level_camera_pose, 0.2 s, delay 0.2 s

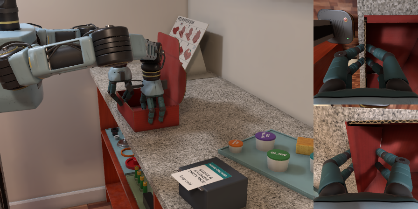R -28 467 1220, 0 100 1, -32 -1 95, 44, tips 19 -30 130, 19 29 130, -19 31 131, -19 -29 130. L -144 451 1342, 0 100 0, 95 0 31, 0, tips 19 5 130, 19 -7 130, -19 -7 131, -19 5 131. Base. Camera 1389, -1 33 94, 100 3 0
R493617555500600501468499595044t500500500i500500500m500500500r500500500 L464613585500600500595500531000t500500500i500500500m500500500r500500500 B500500500

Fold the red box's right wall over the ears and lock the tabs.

R494620552500600500468500595027t500508500i500491499m500491499r500510499 Lt500477486i500536472m500536470r500463470
